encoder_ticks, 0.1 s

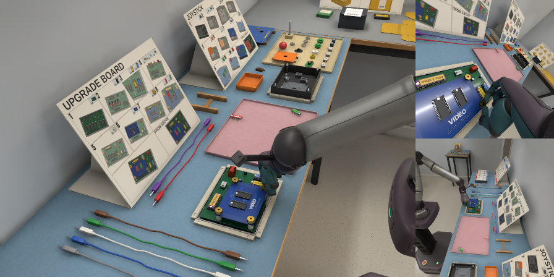R joints -81 34 -57 110 -12 51 98, 441 140 33, 0 -1 -100, 48 -88 1, 3, tips 14 33 106, 19 58 108, 7 45 63, -10 43 56, -22 42 51. Torso joints 596. Base. Camera 276 859 693, 33 -75 -57, -92 -39 -3
1125,2437,1403,3302,1912,2626,3165,3,14,33,106,19,58,108,7,45,63,-10,43,56,-22,42,51,596,0,0,2048

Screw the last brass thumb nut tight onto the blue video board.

1125,2446,1404,3298,1920,2631,3180,10,16,28,106,19,64,109,7,45,62,-10,41,56,-21,41,52,596,0,0,2048
